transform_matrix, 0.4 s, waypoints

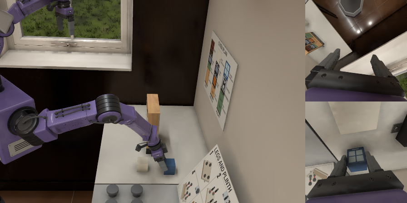R 574 -492 47, 28 -28 -92, 70 71 0, 56. L 527 202 565, 0 0 -100, 0 100 0, 94. Base. Camera -315 -1151 1069, 65 56 -51, 67 -74 5
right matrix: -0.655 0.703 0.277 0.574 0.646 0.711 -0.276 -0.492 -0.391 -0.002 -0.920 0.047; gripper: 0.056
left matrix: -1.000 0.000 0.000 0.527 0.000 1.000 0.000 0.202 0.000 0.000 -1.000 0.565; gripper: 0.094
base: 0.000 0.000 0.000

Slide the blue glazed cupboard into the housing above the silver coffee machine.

right matrix: -0.658 0.687 0.306 0.555 0.625 0.726 -0.285 -0.454 -0.419 0.004 -0.908 0.108; gripper: 0.046
